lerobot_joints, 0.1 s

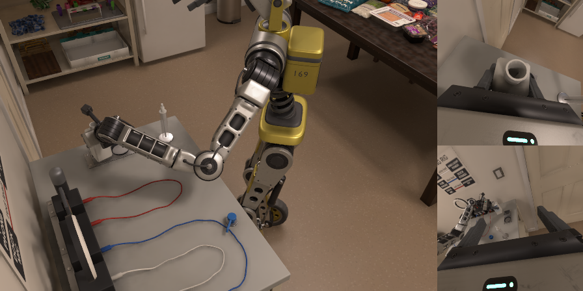R joints 69 65 -31 142 -100 58 44, 375 -103 405, 65 70 -30, 69 -71 -16, 110. L joints 28 46 -3 87 -103 73 -38, 557 354 140, 59 -48 -64, -63 -78 0, 54. Torso joints 474. Base. Camera -39 1227 1016, 15 -71 -68, -98 -21 0
{"right_j1.pos": 69.3, "right_j2.pos": 64.7, "right_j3.pos": -31.3, "right_j4.pos": 142.3, "right_j5.pos": -100.3, "right_j6.pos": 57.9, "right_j7.pos": 44.1, "right_grip.pos": 100, "left_j1.pos": 27.5, "left_j2.pos": 46.3, "left_j3.pos": -2.7, "left_j4.pos": 86.7, "left_j5.pos": -103.3, "left_j6.pos": 73.3, "left_j7.pos": -37.7, "left_grip.pos": 49, "t1.pos": 473.8, "forward.pos": 0.0, "left.pos": 0.0, "turn_left.pos": 0.0}

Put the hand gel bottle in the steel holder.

{"right_j1.pos": 69.2, "right_j2.pos": 64.8, "right_j3.pos": -31.2, "right_j4.pos": 142.4, "right_j5.pos": -100.2, "right_j6.pos": 57.8, "right_j7.pos": 44.1, "right_grip.pos": 100, "left_j1.pos": 37.4, "left_j2.pos": 41.4, "left_j3.pos": -10.1, "left_j4.pos": 77.8, "left_j5.pos": -102.3, "left_j6.pos": 76.2, "left_j7.pos": -45.1, "left_grip.pos": 40, "t1.pos": 473.9, "forward.pos": -0.2, "left.pos": 0.0, "turn_left.pos": 0.0}
